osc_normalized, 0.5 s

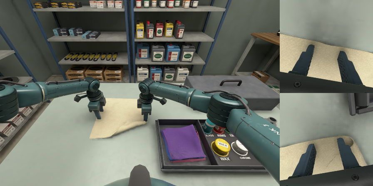R 548 -31 17, 1 1 -100, -100 0 -1, 42. L 567 229 14, 0 1 -100, 100 -1 0, 46. Base. Head 0 40. Camera 114 0 547, 77 0 -64, 0 -100 0

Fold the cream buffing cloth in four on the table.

[-0.003, -0.002, -0.028, 0.000, 0.000, 0.000, 0.30, 0.000, 0.000, 0.000, 0.000, 0.000, 0.000, 0.17, 0.000, 0.000, 0.000, 0.000, 0.000]
